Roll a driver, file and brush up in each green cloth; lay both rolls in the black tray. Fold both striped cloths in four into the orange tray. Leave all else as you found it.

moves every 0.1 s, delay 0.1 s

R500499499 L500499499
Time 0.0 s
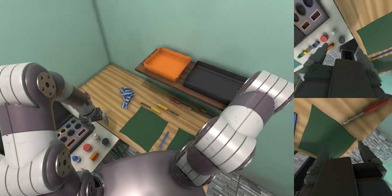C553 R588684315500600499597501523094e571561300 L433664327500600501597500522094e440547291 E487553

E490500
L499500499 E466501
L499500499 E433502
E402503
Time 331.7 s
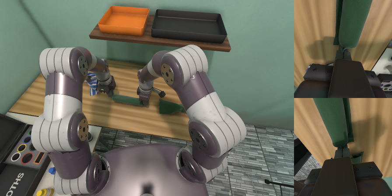C556 R500663349499600499525501597006e523554308 L446662364500600500476500403006e449558313 E494556

R507486500501499500500 L506486494500499500500
R510485501501497500500 L508485492500497500500
R511487501500495500500 L509487491500496500500
R514490500500494500500 L512489490500494500500
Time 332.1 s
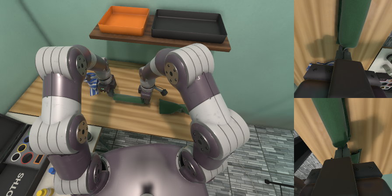C556 R503658350499600500522500598006e526551306 L448657362500600500479500402006e450553309 E494556

R517492500500494500500 L515492487500493500500
R519494500500493500500 L517494485500493500500
R520495500500492500500 L518495484499492500500
R521496499500491499500 L519495484499492500500
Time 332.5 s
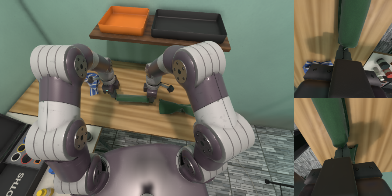C556 R510655350499600500512500599006e530548304 L455654356499600501489501401006e454550304 E494556

R521495500500491499500 L520495484500492500500
R520495500500492500500 L520495484500492500500
R519496499500492500500 L519496484500492499500
R518496500501493499500 L518497485500492499500
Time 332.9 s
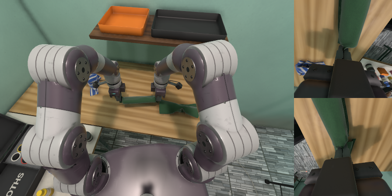C556 R519653350499600499499501600006e535547303 L464653349499600500502500400006e458547299 E494556

R515496500501494499500 L515497488499494500500
R510498499500496500500 L511497492499496500500
R506498499500497500500 L506498494500497500500
hold
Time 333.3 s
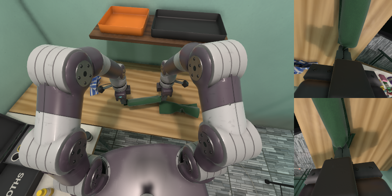C556 R525652350499600500491500600006e537546302 L470652345499600500510500401006e460545296 E494556

hold
L500498499
hold
hold
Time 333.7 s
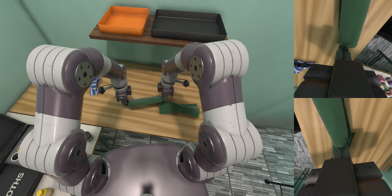C556 R525652350499600500490500599006e537546302 L470652344499600500511500401006e460545296 E494556

hold
hold
hold
B500500499
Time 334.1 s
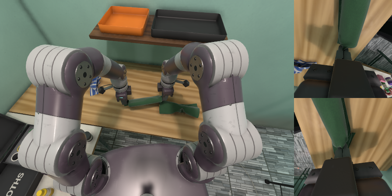C556 R525652350499600500490500599006e537546302 L470652344499600500511500401006e460545296 E494556

B500500498
B500499496
B501499494
B501499492
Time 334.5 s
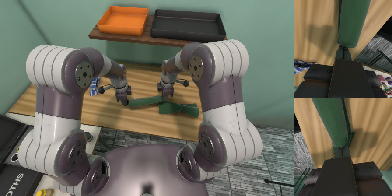C556 R525652350500600500490500599006e537546302 L470652345499600500511500401006e460545296 E494556

B501499491
B501499490
L500499499 B501499489
B501498487
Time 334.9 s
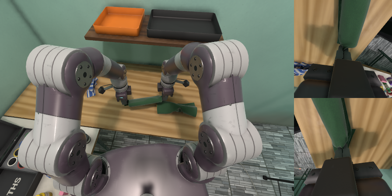C556 R525652350499600500490500599006e537546302 L470652344499600500511500401006e460545296 E494556

B501498486
B501498485
B501498485
R500499499 B501498484
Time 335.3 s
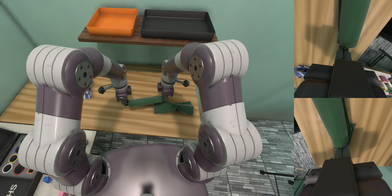C556 R525652350499600500490500599006e537546302 L470652345499600500511500401006e460545296 E494556

B501498483
B501497483
B502497483
B502498483
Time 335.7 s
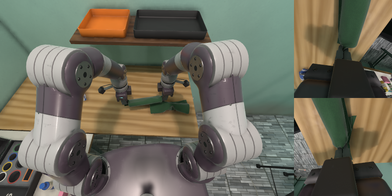C556 R525652350500600500490500599006e537546302 L470652345499600500511500401006e460545297 E494556

B501498483
B501498483
B501498484
B501498485
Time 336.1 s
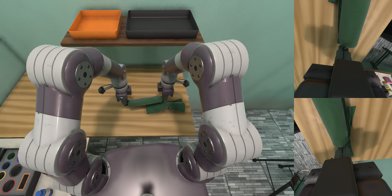C556 R525652350499600500490500599006e537546302 L470652345499600500511500401006e460545297 E494556

B501498485
B501498486
B501498488
B501499489
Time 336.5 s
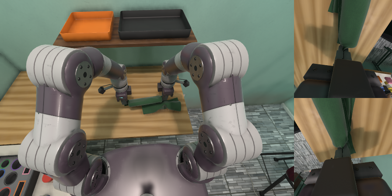C556 R525652350499600500490500599006e537546302 L470652345499600500511500401006e460545296 E494556

B501499490
B501499491
B501499493
B500499495
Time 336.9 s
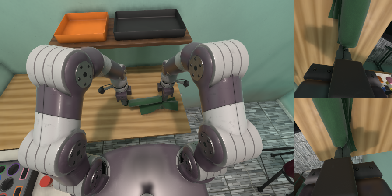C556 R525652350499600500490500599006e537546302 L470652345499600500511500401006e460545296 E494556

B500499496
L500499499
hold
hold
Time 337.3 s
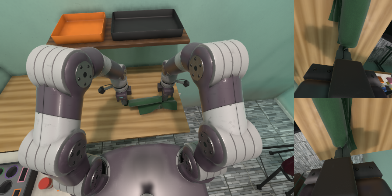C556 R525652350499600500490500599006e537546302 L470652345499600500511500401006e460545296 E494556

hold
hold
R500498499 L500498499
R500496499 L500496499
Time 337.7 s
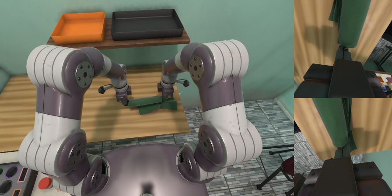C556 R525652350499600500490500599006e537546302 L470652345499600500511500401006e460545296 E494556

R500493499e500494501 L500493499e500494501
R500490499e500490502 L500490499e500490502
R500487499e500487502 L500487499e500487501
R500484499e500485501 L500484499e500485501
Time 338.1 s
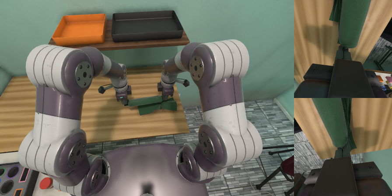C556 R525652350499600500490500599006e537545302 L470652345499600500511500401006e460545296 E494556

R500480499e500481500 L500480499e500481500
R500477499e500480499 L500477499e500479500
R500475499e500479498 L500475499e499478498
R500475499e500479499 L500476499e499479498
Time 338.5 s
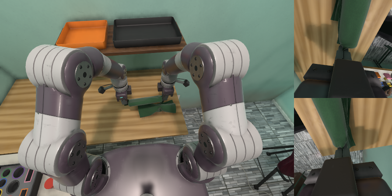C556 R525651350500600500490500599006e537545301 L470651345499600500511500401006e460544296 E494556

R500477499e500479500 L500477499e500480499
R500480499e500480501 L500479499e500480500
R500480499e500481501 L500480499e500480501
R500479499e500481501 L499480499e500480501
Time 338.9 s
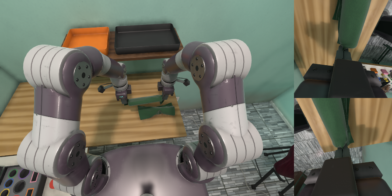C556 R525651350500600500490500599006e537544301 L470650345499600500511500401006e460544295 E494556

R499479499e500480501 L499479499e500480501
R499479499e500480501 L500478499e500480500
R500478499e500480500 L500478499e500480500
R500479499e500480500 L500479499e500480500
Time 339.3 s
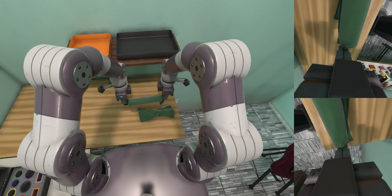C556 R525651350500600500490500599006e537544301 L470650345499600500511500401006e460543295 E494556

R500480499e500481501 L500480499e500481501
R500481499e500481501 L500481499e500481501
R500478499e500480500 L500479499e500480500
R500478499e500480500 L500478499e500480500
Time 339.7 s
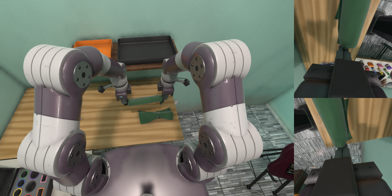C556 R525651350500600500490500599006e537544301 L470650345499600500511500401006e460544295 E494556

R500479499e500480500 L500479499e500480500
R500480499e500481501 L500480499e500481501
R500480499e500481501 L500480499e500481501
R500480499e500481501 L500480499e500481501
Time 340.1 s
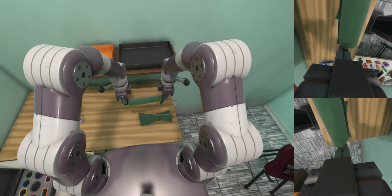C556 R525650351500600500490500599006e537544301 L470650345499600500511500401006e460544295 E494556

R500480499e500481501 L500480499e500481501
R500480499e500481500 L500480499e500481501
R500480499e500481500 L500480499e500481500
R500480498e500481500 L500480498e500481500
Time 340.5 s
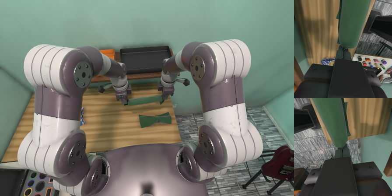C556 R525651351500600500490500599006e537544301 L470650345499600500511500401006e460544295 E494556

R500479498e500480500 L500478499e500480500
R499479499e500480501 L500479499e500480500
R500479499e500480501 L500479499e500480500
R500478499e500480500 L500479499e500480500
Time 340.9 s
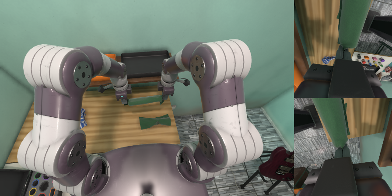C556 R525651350500600500490500599006e537544301 L470650345499600500511500401006e460544295 E494556

R500479499e500481500 L500480499e500480501
R500480499e500481501 L499480498e500481501
R500480499e500481501 L500480499e500481500
R500480499e500481501 L500480499e500481500
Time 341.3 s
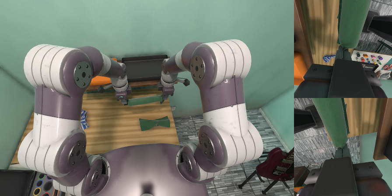C556 R525651351499600500490500599006e537544301 L470650345499600500511500401006e460544295 E494556

R500479499e500481500 L500479499e500481500
R500479498e500481500 L500479499e500481500
R499480498e500481500 L500480498e500481500
R499480499e500481501 L500480498e500481500
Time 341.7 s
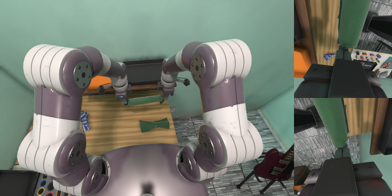C556 R525650350500600500490500599006e537544301 L470650345499600500511500401006e460544295 E494556

R500481499e500482501 L500481499e500481501
R500481499e500482501 L500481499e500481501
R500481499e500481501 L500481499e500482501
R500483498e500482502 L500483499e500483502
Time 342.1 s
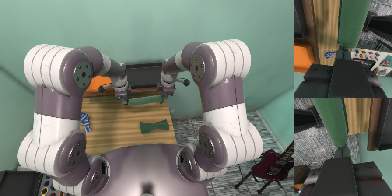C556 R525651351500600500490500599006e537544301 L470650345499600500511500401006e460544295 E494556

R500487499e499485503 L499487499e500485503
R500491499e500490502 L499491498e500490502
R500494499e500495500 L500494498e500494501
hold
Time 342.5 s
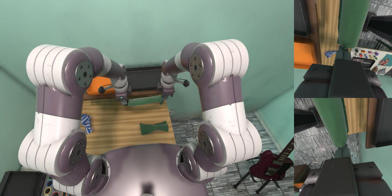C556 R525652351499600500490500599006e537546302 L470652345499600500511500401006e460545296 E494556

hold
hold
hold
hold
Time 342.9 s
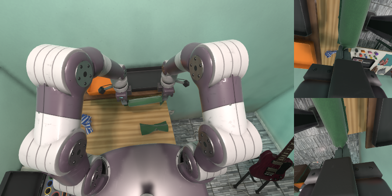C556 R525652351499600500490500599006e537546302 L470652345499600500511500401006e460545296 E494556

hold
hold
R498497514504500500500 L499497515504500500500
R497495530508500500500 L497496531508500500500
R497496537509500501500 L497496537509500500500
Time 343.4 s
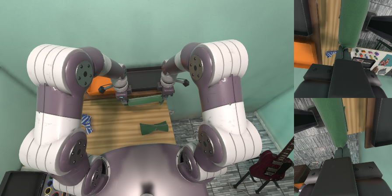C556 R525652355500600504490496599006e536547304 L470651350499600504511504401006e460546299 E494556

R497496537509500501500 L497496537509500501500
R497496536510500501500 L497496536509500501500
R497496535510500501500 L497497534510500501500
R497497534510500501500 L497498534510500501500
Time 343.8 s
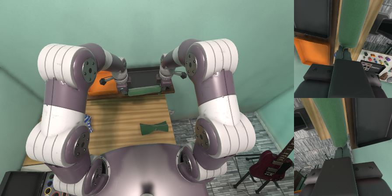C556 R523651371498599517490483598006e536550309 L468650366498599517511517402006e460550303 E494556

R497498534509500501500 L497498535509500501500
R498500535509500501500 L497499535509500501500
R498501536509500501500 L497501535509500501500
R497500535509500501500 L497501535509500501500
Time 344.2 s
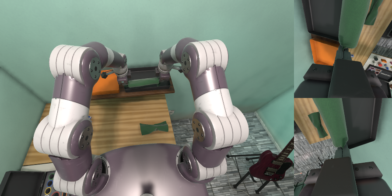C556 R522651387497596529490471595006e535555316 L467650382497596529510529405006e460555310 E494556

R497500534509500501500 L497500534509500501500
R497500530508500501500 L498500530508500500500
R498499525507500500500 L498500525507501500500
R499499517505500500500 L498499517506501501500
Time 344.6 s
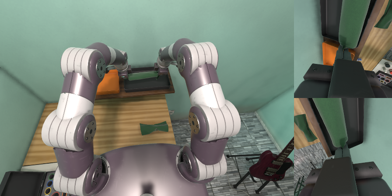C556 R521652402496592540490460591006e534561322 L466651396496592540510540409006e460561315 E494556

R499499510504500501500 L499498510
R499498504 L500499503
hold
L500498499501499500500
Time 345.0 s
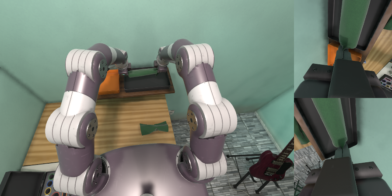C556 R520652406495590544491456589006e534562323 L465652400495590543509543410006e460562317 E494556

R500499498
hold
hold
L500499498
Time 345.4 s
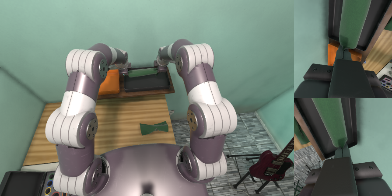C556 R521652406495590544491456589006e534562323 L465651401495590544510544411006e460562317 E494556

hold
hold
hold
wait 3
R504505502 L504505502
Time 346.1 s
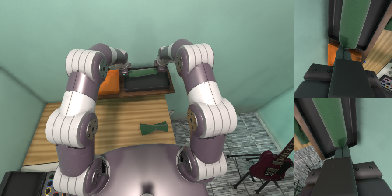C556 R521652406495590544491456589006e534562323 L465651400495590544510544411006e460562317 E494556

R509511505499500499500 L508511505499500500500
R511513507 L510513507
R510513507499500500500 L511513507499501499500
R509513506499500500500 L509513506499501499500
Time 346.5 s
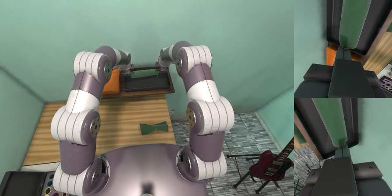C556 R525658409495591542490458590006e536567327 L470657404496591542510542410006e462568321 E494556

R508513505499500500500 L507513505499500500500
R505514505499500500500 L505515505499500500500
R502516505498500500500 L502516506499500500500
R500516507 L500516506498500499500
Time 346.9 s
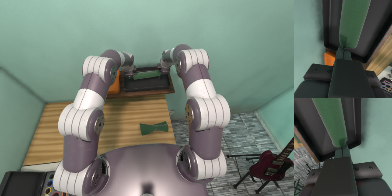C556 R527665413495592539490461592006e537573332 L472664407495592539509540409006e464576325 E494556

R499516508499500500500 L499517507
R498514507499500500500 L499515508499500500500
R498512508499500500500 L498512508499500500500
R499509508 L498509508
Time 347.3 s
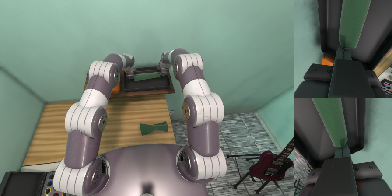C556 R527672416496593536490463592006e536581336 L472672411496593536510537407006e464584329 E494556

R499508508500500500500 L499507508500500500500
R499506508 L499506508
R499505508500500500500 L499505508500500500500
R499503507 L499504507
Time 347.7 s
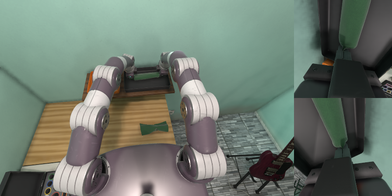C556 R526676421496593536490464593006e536588339 L471675415496593536510536407006e463592332 E494556

R499502505 L498502505
R499500503 L498501502
R499500501 L499500501
hold
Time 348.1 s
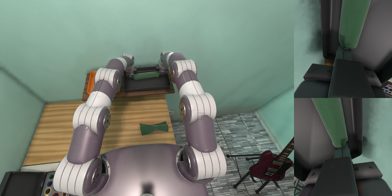C556 R526677423496593536490464593006e536591340 L471676417496593536510536407006e463595333 E494556

hold
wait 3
L499498497
hold
hold
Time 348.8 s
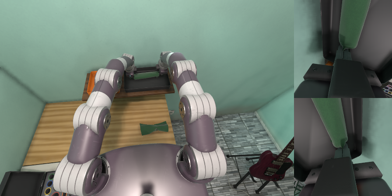C556 R526677423496593536490464593006e536591340 L471676417496593536510536407006e463595333 E494556

hold
R500500498 L499500499
R500501498500500499510 L499501499500500500510
R499500498500500499503 L500500498500500500503
R499498499500500500510 L500498498
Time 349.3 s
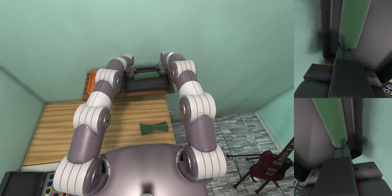C556 R526678423496593536490464593006e536591341 L471677417496593536510536407016e463596333 E494556

R500497499
R500497498 L499498498500500500507
hold
hold
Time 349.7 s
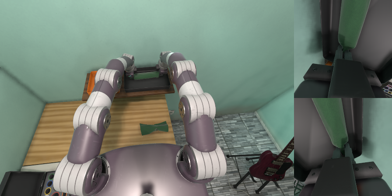C556 R526677423496593536490464593016e536591340 L471676417496593536510536407016e463595333 E494556

hold
R500499499500500500508 L500499498500500500508
R500498499 L500498498
R500497498500500500516 L500497498500500500508
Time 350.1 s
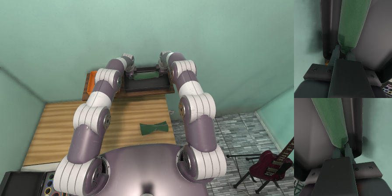C556 R526677423496593536490464593024e536591341 L471676417496593536510536407024e463595333 E494556

hold
R500496498 L499496497
R501491496501500500500 L498491496501500500500
R503485495501500500504 L497485494501500500504
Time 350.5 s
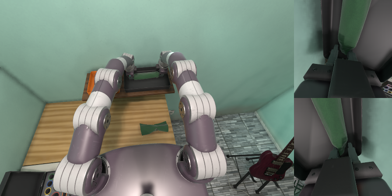C556 R526676423496593536490464593032e536589340 L471675417496593536510536407032e463593332 E494556

R503482494501500500500 L497481494501500500500
R503482493501500500500 L497482492501500500500
R504480489502500500500 L497481488502500500500
R504478484502500500500 L498478484502500500500
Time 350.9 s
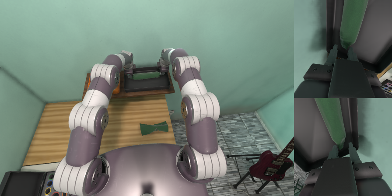C556 R528668421496593538490462592036e537581336 L470668414496593538510538408036e462583329 E494556

R504478481502500500500 L499477481502500500500
R504479481502500500500 L500479481502500500500
R502487488 L500487488
L499495496
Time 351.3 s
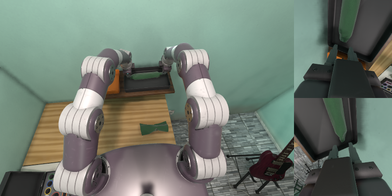C556 R530659414496591541490459590036e538570331 L469659408496591541510541409036e462572324 E494556

R499500501 L499500500
hold
hold
hold
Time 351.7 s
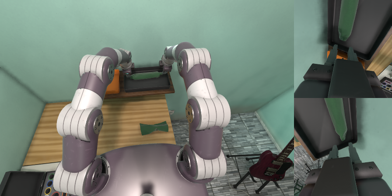C556 R529660414496591540490459591036e538571330 L469659407496591540510540409036e462572323 E494556

R500497496
R500497496 L501497497
hold
hold
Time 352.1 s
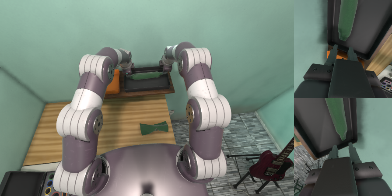C556 R530659414496591541490459591036e538570330 L470658407496591540510541409036e462572324 E494556

hold
hold
R505495481498500500497 L505495481498500500500
R511491463495500500496 L511491463495500500496
